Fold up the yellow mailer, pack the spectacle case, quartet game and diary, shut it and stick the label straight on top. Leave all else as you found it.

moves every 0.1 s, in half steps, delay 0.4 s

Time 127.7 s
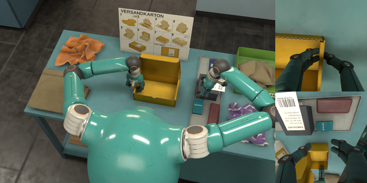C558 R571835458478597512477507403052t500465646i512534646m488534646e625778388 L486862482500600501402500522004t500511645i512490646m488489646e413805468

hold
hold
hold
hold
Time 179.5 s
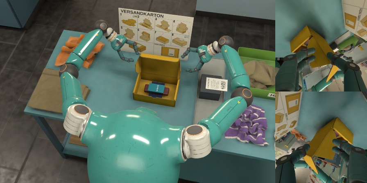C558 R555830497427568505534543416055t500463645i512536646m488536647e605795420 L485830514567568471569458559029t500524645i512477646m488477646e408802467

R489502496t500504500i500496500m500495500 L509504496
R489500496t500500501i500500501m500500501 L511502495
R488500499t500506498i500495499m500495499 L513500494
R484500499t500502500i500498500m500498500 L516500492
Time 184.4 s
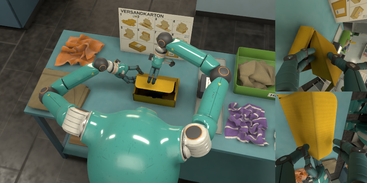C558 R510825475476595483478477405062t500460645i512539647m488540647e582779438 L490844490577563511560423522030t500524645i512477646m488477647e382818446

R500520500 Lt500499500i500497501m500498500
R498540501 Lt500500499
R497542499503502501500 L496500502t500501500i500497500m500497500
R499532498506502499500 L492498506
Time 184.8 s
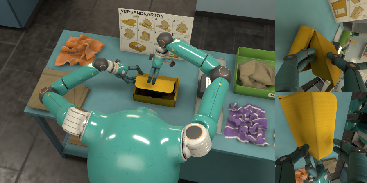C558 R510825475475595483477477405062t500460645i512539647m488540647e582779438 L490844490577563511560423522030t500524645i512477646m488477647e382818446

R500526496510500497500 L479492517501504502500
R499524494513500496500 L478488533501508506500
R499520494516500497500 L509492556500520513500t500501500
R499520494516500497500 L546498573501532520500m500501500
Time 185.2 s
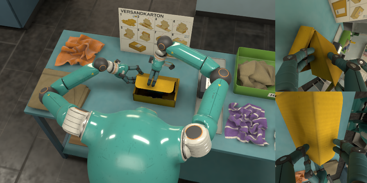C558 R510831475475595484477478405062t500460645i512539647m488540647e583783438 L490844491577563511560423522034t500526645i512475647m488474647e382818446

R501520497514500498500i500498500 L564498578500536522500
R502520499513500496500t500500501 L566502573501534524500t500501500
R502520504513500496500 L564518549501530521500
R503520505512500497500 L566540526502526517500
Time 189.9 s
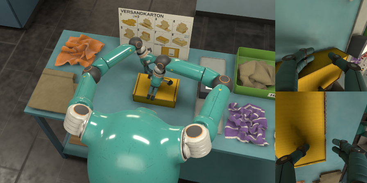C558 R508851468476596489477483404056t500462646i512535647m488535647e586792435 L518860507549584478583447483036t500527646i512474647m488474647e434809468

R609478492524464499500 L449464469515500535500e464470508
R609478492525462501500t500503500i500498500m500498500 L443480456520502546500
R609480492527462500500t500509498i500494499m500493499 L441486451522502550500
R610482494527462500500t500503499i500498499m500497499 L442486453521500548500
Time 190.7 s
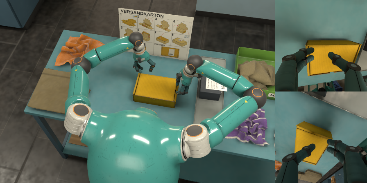C558 R546839465476597509521514403026t500478644i512522646m488521646e613783412 L499843499513599495596487477036t500527646i512474647m488474647e424795472

R613504510536452501500 L500500500498500501500
R615508509536450501500
R614502512535452499500
R612504511535452499500
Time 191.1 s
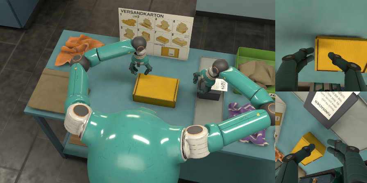C558 R571838467470593522552535423031t500475645i512524646m488523646e624779391 L494842496499600501597501477036t500527646i512474647m488474647e423792473

R602504509533456500500
R586504508526462499500 L500502500
R546502504515478499500
R512502503506492499500
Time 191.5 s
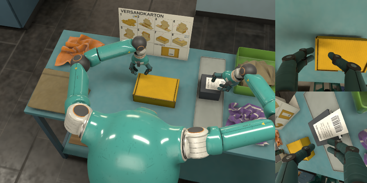C558 R596839469460585533575551458032t500475645i512524647m488524646e627778377 L494842496499600500597501477036t500527646i512474647m488474647e424792473

hold
hold
hold
hold
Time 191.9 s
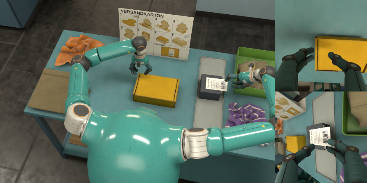C558 R611840471452580536581557484032t500475645i512524647m488524646e627783376 L494843496499600500597501477036t500527646i512474647m488474647e424792473

hold
L499502498
hold
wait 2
R504520500500500504500
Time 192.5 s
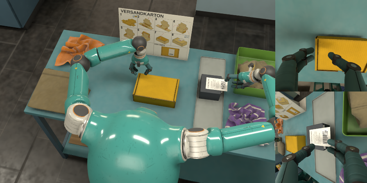C558 R611840471452580536581556484032t500475645i512524647m488524646e627783376 L494843496499600500597501477036t500527646i512474647m488474647e424792473

R505540502500500509500
R504552505502498513500
R500552504502498514500
R491544504502500513500
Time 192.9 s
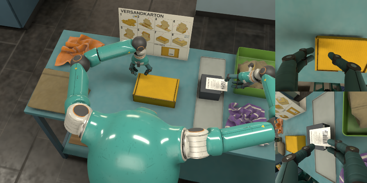C558 R611840471452580536581556484032t500475645i512524647m488524646e627783376 L494843495499600500597501477036t500527646i512474647m488474647e424792473

R482534504503500510500
R482520504503500505500
R482510504502500504500
R490504503
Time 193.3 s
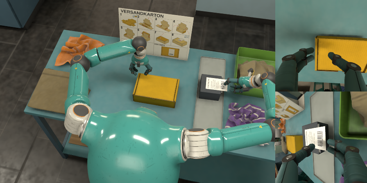C558 R611851471444574536575564485032t500475645i512524647m488524646e626791379 L494843495499600500597501477036t500527646i512474647m488474647e424792473

hold
hold
R496500500501502502500t500503500i500496500m500497500 L502500499
R492500502t500504500i500495500m500496500
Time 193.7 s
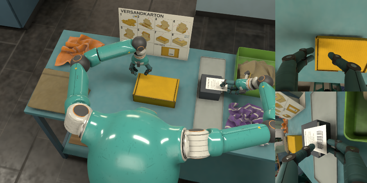C558 R607855472440571537572568487032t500475645i512524647m488524646e626795379 L494843495499600500597501477036t500527646i512474647m488474647e424792473

Rt500504500i500495500m500496500
R496498502t500504500i500495500m500496500
R498496501t500504500i500495500m500496500
R500494500t500504500i500495500m500496500
R502492499t500504500i500495500m500496500
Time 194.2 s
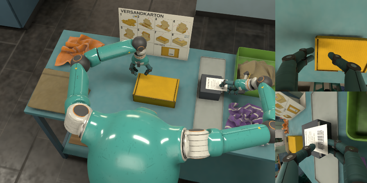C558 R606855472440570538572568486027t500477645i512522647m488522646e626796379 L494843495499600500597501477036t500527646i512474647m488474647e424792473

R502490499t500504500i500495500m500496500
R502490499t500504500i500495500m500496500
R502492499t500504500i500495500m500496500
R502494499t500504500i500495500m500496500
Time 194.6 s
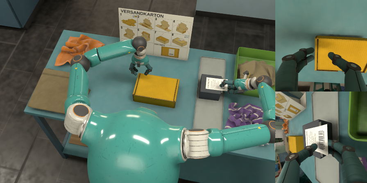C558 R606854473440570538572568486017t500482645i512516647m488517646e626795379 L494843495499600500597501477036t500527646i512474647m488474647e424792473

R500496500t500504500i500495500m500496500
Rt500504500i500495499m500496500
Rt500504500m500495500
Rt500499500i500498500m500495500
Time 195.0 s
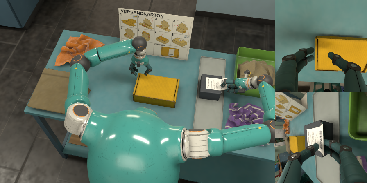C558 R606852472440570538572568486007t500487645i512510647m488513646e626794379 L494843495499600500597501477036t500527646i512474647m488474647e424792473

Rt500502499i500497499m500499499
Rt500507497i500494497m500497498
Rt500512495i500491496m500494497
Rt500512494i500491495m500493496
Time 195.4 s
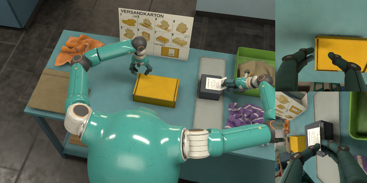C558 R606852472440570538572568486000t500491645i512506647m488508646e626794379 L494843495499600500597501477036t500527646i512474647m488474647e424792473

Ri500490495m500492496
Rm500493497
R500496500t500511495
R496484500499500498500i500489496
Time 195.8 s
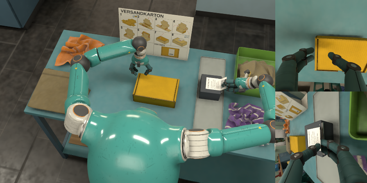C558 R606852472440570538572568486000t500492645i512505646m488506646e626794379 L494843495499600500597501477036t500527646i512474647m488474647e424792473

R492470502498498496500
R489462501498498496500
R487460502500500496500
R487454502499500494500
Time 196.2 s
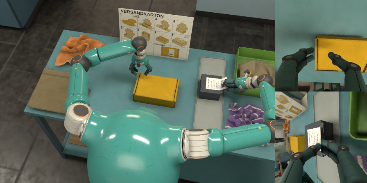C558 R606851472440570538572568486000t500493645i512505646m488505645e626794379 L494843495499600500597501477036t500527646i512474647m488474647e424792473

R487450502499500494500t500509496i500494497m500495498 L500500500
R487446504499500494500t500507497i500496498m500496499e503464501
R487446504497500495500e501464502
R479450503497504495500m500496498
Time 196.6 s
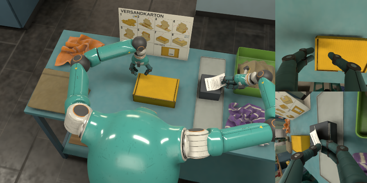C558 R604844473442573537574566486000t500493645i512503646m488505645e627789378 L494843495499600500597501477036t500527646i512474647m488474647e424792473

R471456500497514495500i500495498m500495498
R456478501493532495500
R443494501491548495500
R438502501493554495500
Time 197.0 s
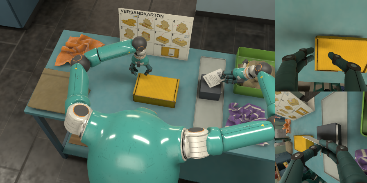C558 R601832474446576537577562485000t500494645i512503646m488505646e627782378 L494843495499600500597501477036t500527646i512474647m488474647e424792473

R440502500494552496500
R441502502492550497500e495484522
R439502503492552497500e493496541
R437500504491554495500t500508497i500493497m500495498e489508561
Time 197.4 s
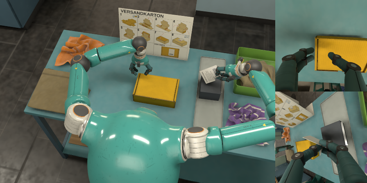C558 R592827474459580544574557465000t500494644i512503646m488504646e627775375 L494843495499600500597501477036t500527646i512474647m488474647e424792473

R437504504491556495500t500507497i500494497m500496498e483516579
R432500506493562495500t500508496i500493497m500495498e467520607
R423504506490568494500t500509495i500492496m500494497e446528632
R417502507490572494500t500510495i500491496m500493497e423526648
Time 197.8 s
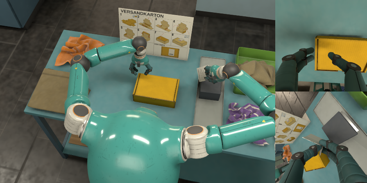C558 R579827475481583552557553437000t500494644i512503646m488504646e626771379 L494842495499600500597501477036t500527646i512474647m488474647e424792473

R418498509490572494500
R419504508490564494500m500493497
R417500511492552493500e389480602
R412506516496530495500t500508497i500493497m500494498e397450576
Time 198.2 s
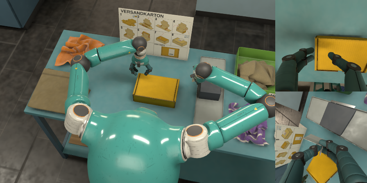C558 R564828476508587549524546415000t500495644i512503646m488505646e619776402 L494843495499600500597501477036t500527646i512474647m488474647e424792473

R408506520499512498500t500507497i500494497m500495498e408446558
R408510520e415476545
R408508522t500506497i500494497e417498540
R421504520
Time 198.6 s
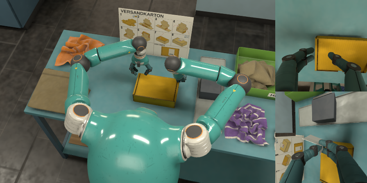C558 R546828477532588534483541410000t500495644i512502646m488504645e597777429 L494843495499600500597501477036t500527646i512474647m488474647e424792473

R434506514
R463502507
R490500503
hold
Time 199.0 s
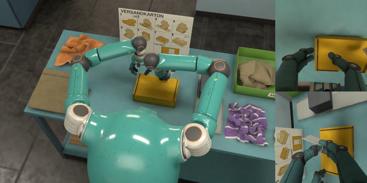C558 R526829482535588532479540411000t500495645i512502646m488504646e577770440 L494843495499600500597501477036t500527646i512474647m488474647e424792473

hold
hold
R498498501501502502500
R500492500504512509500e505478496
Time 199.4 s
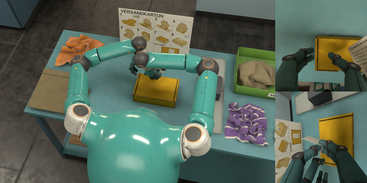C558 R517830484535588532479540411000t500495645i512502646m488504646e568771443 L494843495499600500597501477036t500527646i512474647m488474647e424792473

R502486499508526516500e513472494
R502484499512538525500e519490493
R503494496512546530500e528510493
R504500494515554535500
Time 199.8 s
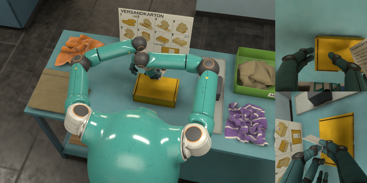C558 R517830484534588532478540411000t500495645i512502646m488504646e568771443 L494843495499600500597501477036t500527646i512474647m488474647e424792473

R505512493516558537500
R505512493517558536500
R505512491516558534500
R503512492516552532500
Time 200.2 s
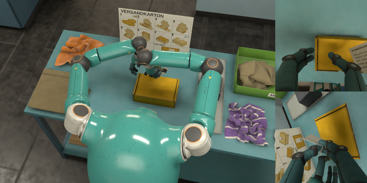C558 R517827484527591531449541424000t500495645i512502646m488504646e572769442 L494843495499600500597501477036t500527646i512474647m488474647e424792473

R502510495513542527500e525536488
R503506496508524516500e514528493
R502502499503508505500
R500500500
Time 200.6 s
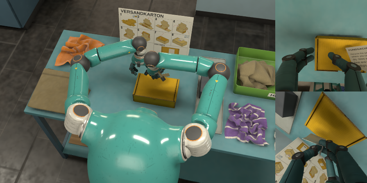C558 R518830482515593533413529461000t500495645i512502646m488504646e580775439 L494843495499600500597501477036t500527646i512474647m488474647e424792473

hold
R500502500
R500506504496502500500
R502510508494504501500
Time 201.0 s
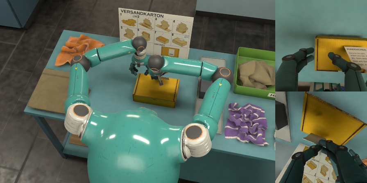C558 R518831481510592537403518481000t500495645i512502646m488504646e584780437 L494843495499600500597501477036t500527646i512474647m488474647e424792473

R500518500
R498526486
R494530474 L502500499
R492532469t500507497 L510502497
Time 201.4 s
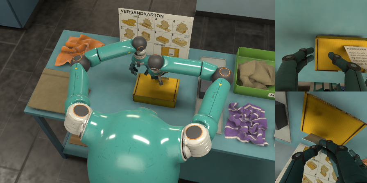C558 R518832482510593536403518481000t500495645i512502646m488504646e584780438 L494843495499600500597501477036t500527646i512474647m488474647e424792473

R492536469 L540508490
R494540474 L572516483
R498544481498500501500 L590520479
R498546487 L593520475
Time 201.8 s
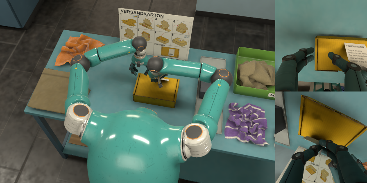C558 R518837479510593534403517482000t500495644i512502646m488505646e584784438 L494843495499600500597501477036t500527646i512474647m488474647e424792473

R498534492 L583516478
R497518495 L569514482
R499508498 L540508490
L513504496
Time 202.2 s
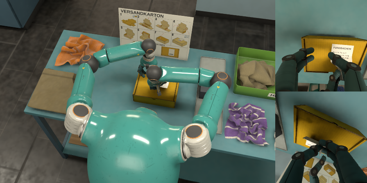C558 R516846473510594534403517482000t500495645i512502646m488505646e584789437 L508846492499600500597501477036t500527646i512474647m488474647e437793473

hold
hold
hold
hold
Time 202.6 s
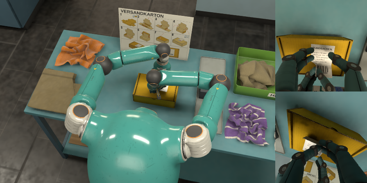C558 R516851472510594534403517482000t500495645i512502646m488505646e583792437 L522849488499600500597501477036t500527646i512474647m488474647e451794471

R502500499500498500500 L503504501
R504500498500496500500 L503508501
R504500498500494500500 L504512500500502500500
R504500498 L504512500
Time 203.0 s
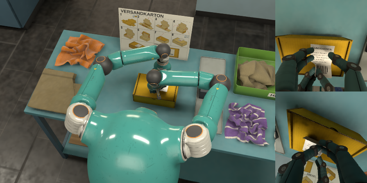C558 R516851472510594534403517482000t500495645i512502646m488505646e583792436 L522849488499600500597501477036t500527646i512474647m488474647e450794471

R502500499500498500500 L502506499
hold
hold
R500500500
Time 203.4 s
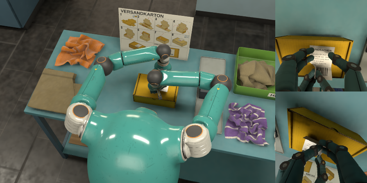C558 R516851472509594534404517479000t500495645i512502646m488505646e584792436 L523851488499600500597501476036t500527646i512474647m488474647e451795470

L500502500
L502508499500498500500
L501514497
L501518497502498499500
L502520499
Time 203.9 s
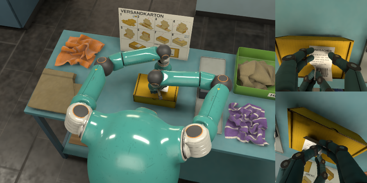C558 R517851472509594534404517478000t500495644i512502646m488505646e585792436 L523851488499600500597501476036t500527646i512474647m488474647e451795470

Ri500493497 L500526500i500501500
Rt500508496i500492497m500493498 L500532500m500501500
Rt500510495i500491496m500492497 Li500500501
L498532501t500497500i500503500m500503500
